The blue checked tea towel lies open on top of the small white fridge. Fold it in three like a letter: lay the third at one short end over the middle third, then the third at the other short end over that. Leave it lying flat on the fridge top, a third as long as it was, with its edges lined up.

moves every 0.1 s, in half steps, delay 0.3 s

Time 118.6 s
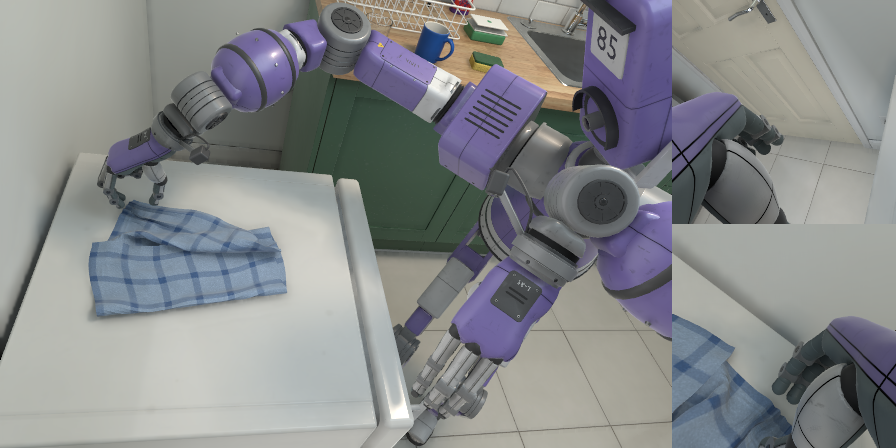C545 R449658396500600500402500482037t515521624i523573625m506573625r490540566e524596455 L561615316500600500560500580096t515512623i521394624m504394625r487393622e643584304

hold
R507502507500514500500
R511506516500526500500
R513510519500530498500
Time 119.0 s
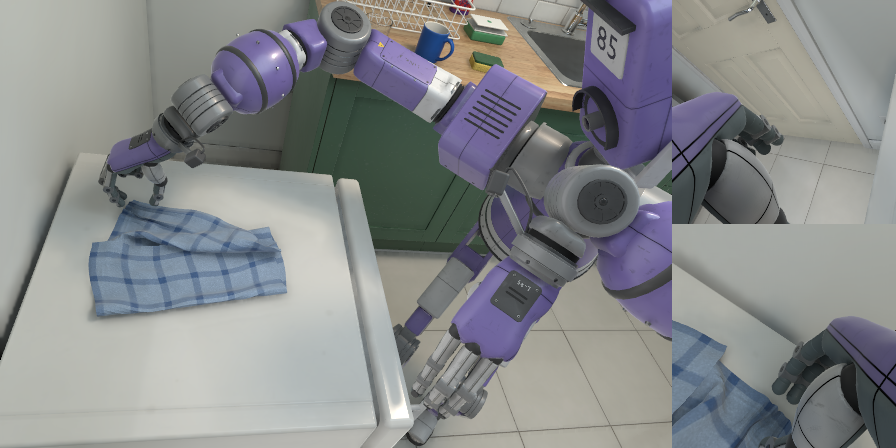C545 R450658396501600500401501489037t515521624i523573625m506573625r490540566e524595454 L561615316500600500560500580096t515512623i521394624m504394625r487393622e643584304

R511512516500526498500
R506516509502516500500
R502522502
R500522500
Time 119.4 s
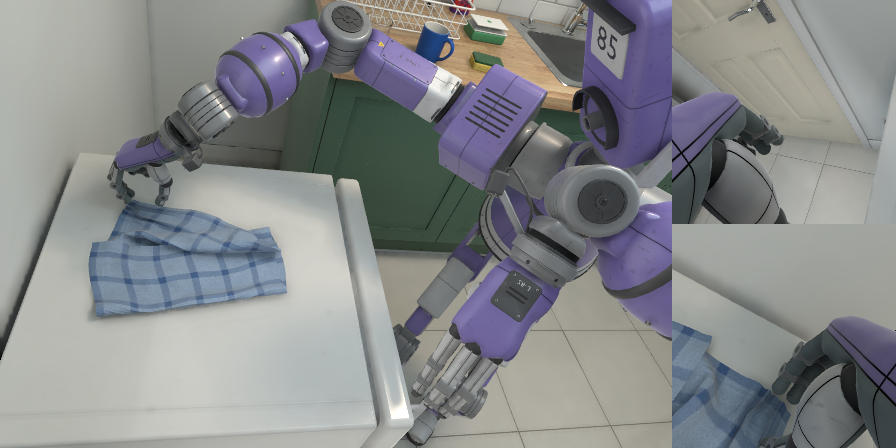C545 R452659399501600500400501506037t515521624i523573625m506573625r490540566e524595455 L561615316500600500560500580096t515512623i521394624m504394625r487393622e643584304

R500520500
R500518500
R500514500
R500510500
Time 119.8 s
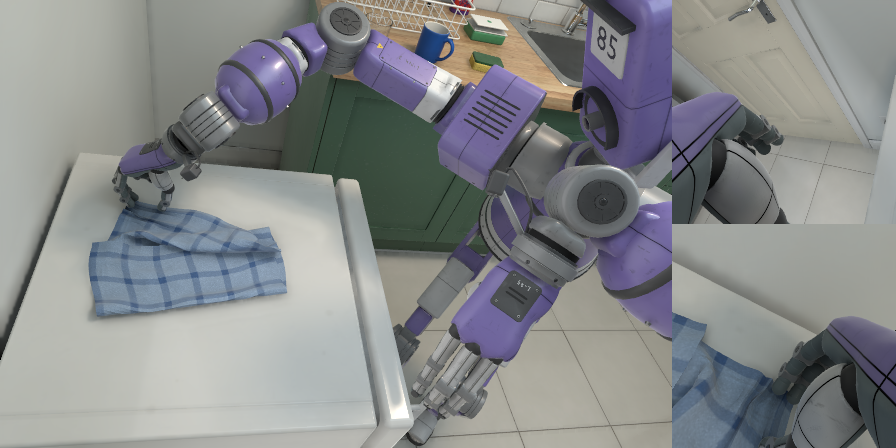C545 R452663400501600500401501511037t515521624i523573625m506573625r490540566e524595454 L561615316500600500560500580096t515512623i521394624m504394625r487393622e643584304

hold
hold
hold
R502506500t500503500i500498500m500498500
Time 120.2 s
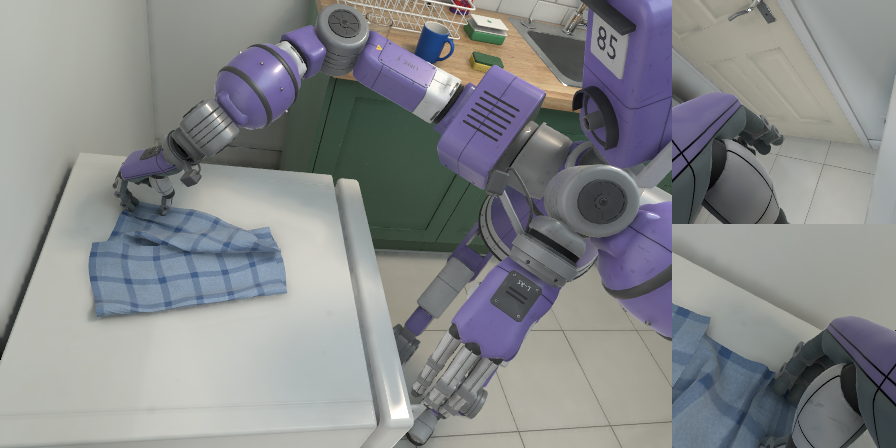C545 R452666400501600500401501510037t515521624i523573625m506573625r490540566e524596453 L561615316500600500560500580096t515512623i521394624m504394625r487393622e643584304

R504510501t501508499i500497500m500496499r500501499
R506510499t501517497i500493499m500492498r500500497
R508508501t502522494i499489498m499490497
R508508501t501518495i499490498m499491498r500500497
R506508501t501511496i499492498m500493498r500500497
R506506501t500506498i500494499m500495499r500500497
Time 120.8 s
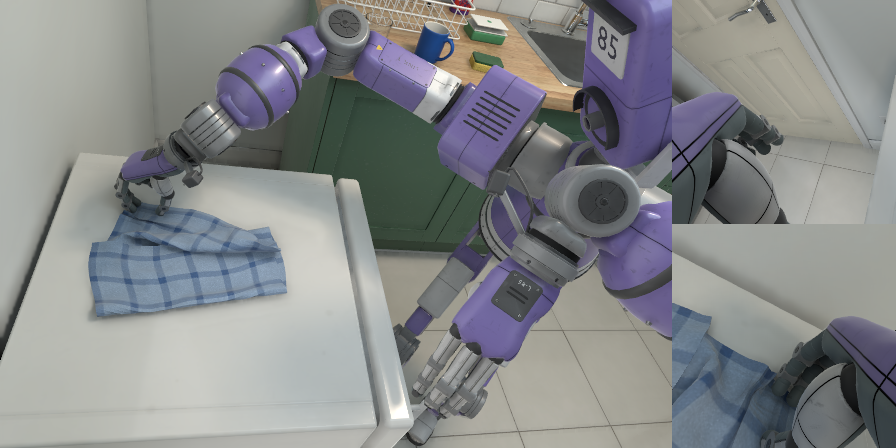C545 R453666400500600500401500510026t516529623i523570625m506568624r490540565e524596453 L561615316500600500560500580096t515512623i521394624m504394625r487393622e643584304

R508504501m500496500r500500497
R508504501t500504499i500496500m500496500r500501497
R506504501500500498500t500506499i499495500m500496500r500501497
R506504501i499494499m500496499
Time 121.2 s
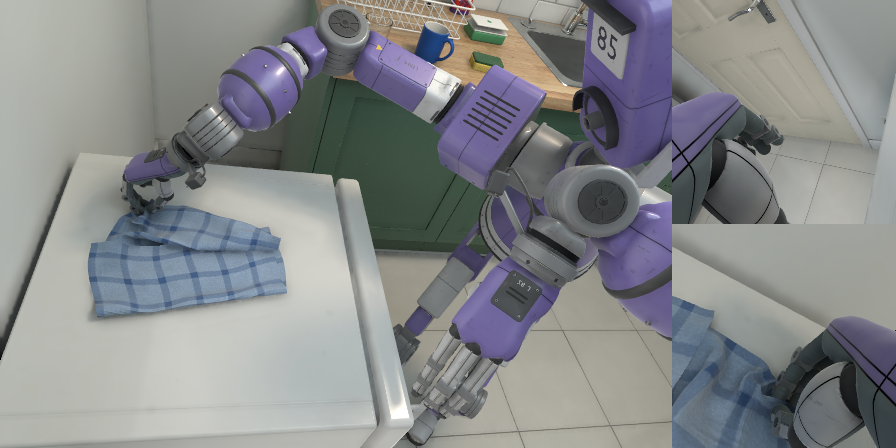C545 R454667400500600500401500510000t517546618i522559622m506559621r490540561e524596454 L561615316500600500560500580096t515512623i521394624m504394625r487393622e643584304

R506506499t500508497i499493498m500495498r500501498
R506506499t501509497i500492498m500494498
R506506501r500501499
R506506501i499492498r500502499
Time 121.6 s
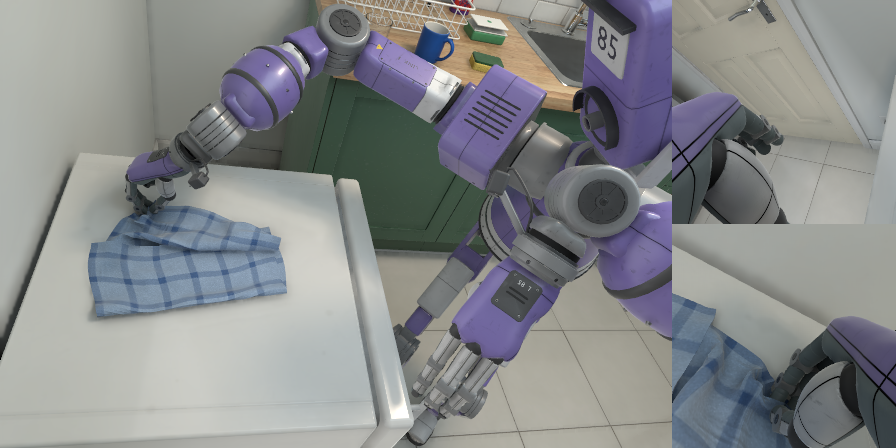C545 R455666400501600500401501510000t517546620i522559624m506556623r490541558e524597455 L561615316500600500560500580096t515512623i521394624m504394625r487393622e643584304

Rt500510496i498491497m499494498
Rt500511496
hold
Ri499490497m500494497
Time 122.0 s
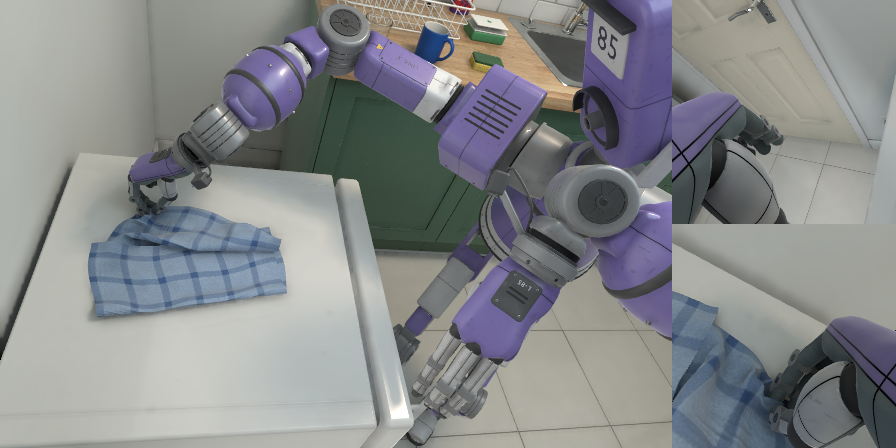C545 R456666400501600500401501510000t518545620i523558624m506555623r490543556e524597456 L561615316500600500560500580096t515512623i521394624m504394625r487393622e643584304

Rt500511495
hold
R500502502t500512495
R500496502m500494497
R500486498500496498500i498489496m500493497
R501476494500492500500
R503464486500488500500
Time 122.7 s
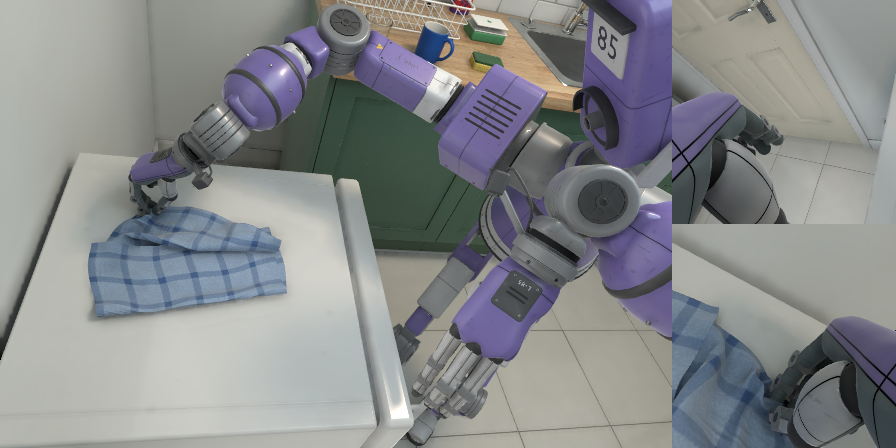C545 R456666400501600500401501510000t518546621i523558625m506554623r490544556e524597456 L561615316500600500560500580096t515512623i521394624m504394625r487393622e643584304

R502460480500490500500t500513494
R501470484500494500500
R501490496500498500500
R500498500
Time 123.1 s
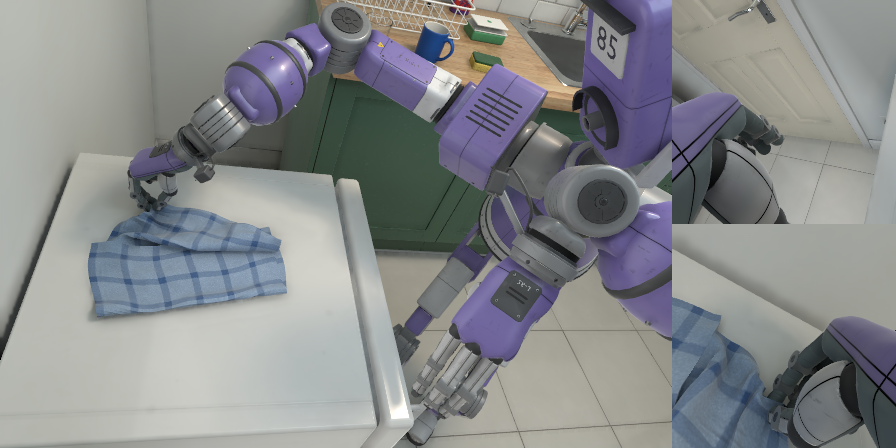C545 R457660398501600500400501504000t518545621i523558625m506554624r490544556e525595456 L561615316500600500560500580096t515512623i521394624m504394625r487393622e643584304

hold
R501496496500498500500
R501484482500494502500
R502468466500490502500
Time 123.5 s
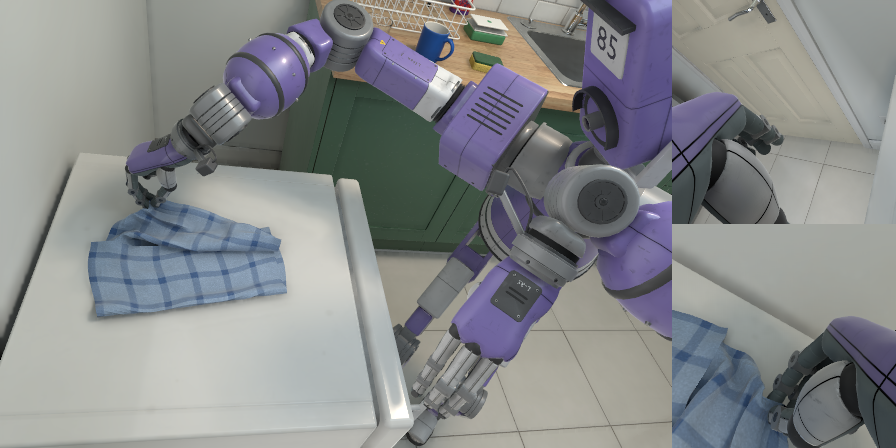C545 R457658397501600500400501502000t518545621i523558625m506554624r490544556e525595456 L561615316500600500560500580096t515512623i521394624m504394625r487393622e643584304

R504460454500488502500
R506464448500488500500
R506474444500488500500
R506486444500490500500
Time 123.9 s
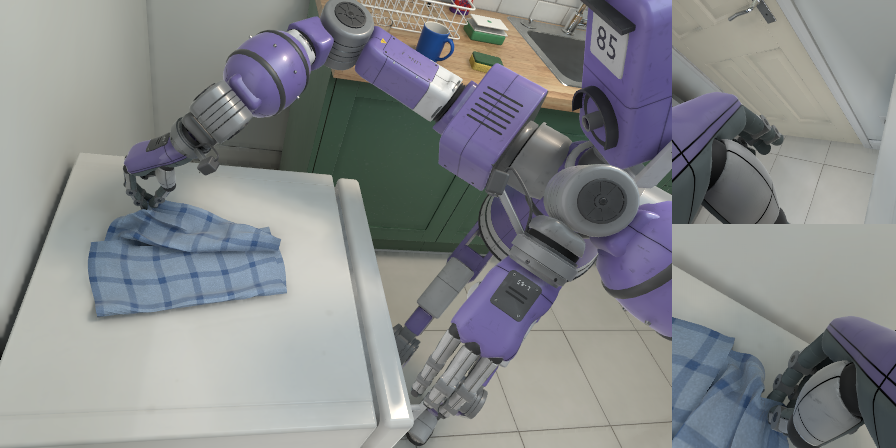C545 R457654393500600500400500498000t518545621i523558625m506554624r490544556e525593454 L561615316500600500560500580096t515512623i521394624m504394625r487393622e643584304

R506498444498488500500
R508508447498488500500
R506520448500488502500
R506528446500488502500
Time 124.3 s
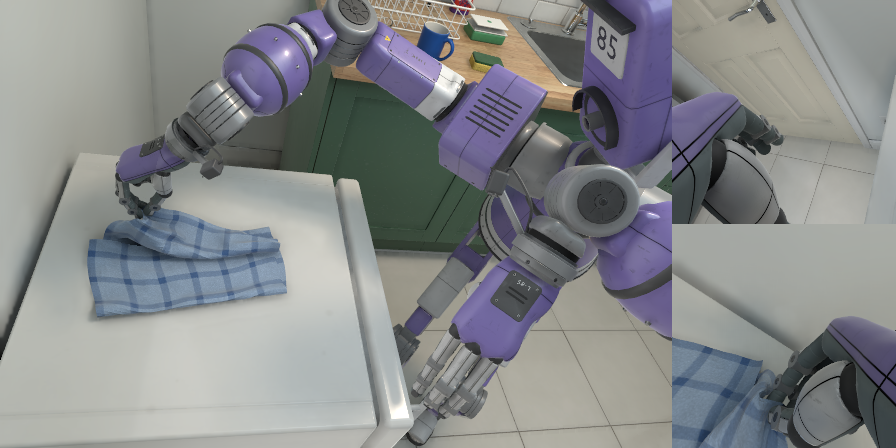C545 R458649380500600500401500489000t518545621i523558625m506554624r490544556e524587444 L561615316500600500560500580096t515512623i521394624m504394625r487393622e643584304

R506532448500490500500
R504532454500490500500
R505534464500488500500
R503536474498488500500
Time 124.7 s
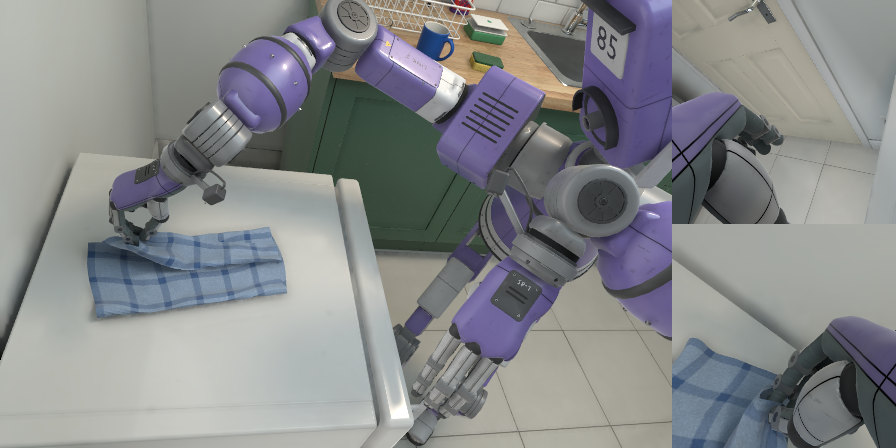C545 R460653369500600500402500481000t518545621i523558625m506554624r490544556e522587435 L561615316500600500560500580096t515512623i521394624m504394625r487393622e643584304

R501530484498488500500
R502520490500490502500
R501510494500494502500
hold
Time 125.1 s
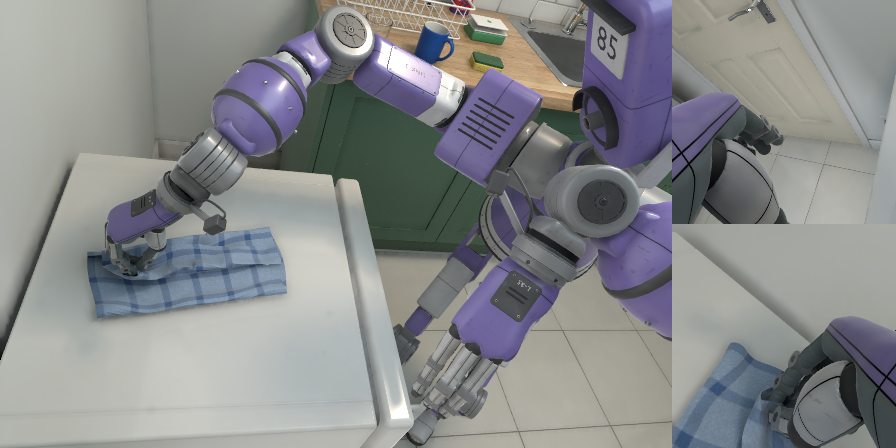C545 R460659363500600500404500474000t518545621i523558625m506554624r490544556e522588431 L561615316500600500560500580096t515512623i521394624m504394625r487393622e643584304

hold
hold
R499476514500500498500
R497450528
